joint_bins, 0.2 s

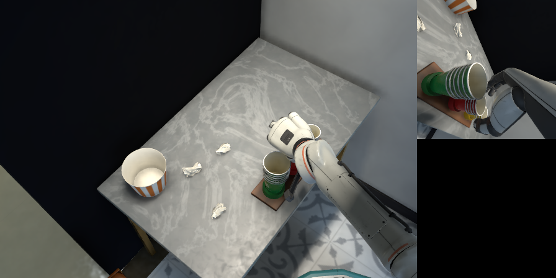R joints 25 -21 127 -37 34 -21, 470 -275 149, -4 -58 -81, 100 -9 1, 78, tips 21 16 176, 34 115 178, 9 115 178, -14 58 89, -31 57 81. Torso joints 179. Base. Camera 179 341 1152, 42 -38 -82, -74 -66 -7

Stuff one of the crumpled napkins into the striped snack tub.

132 131 122 143 130 111 158 128 129 127 128 128 128 128 128 128 128 128 130 128 128 130 128 128 128 128
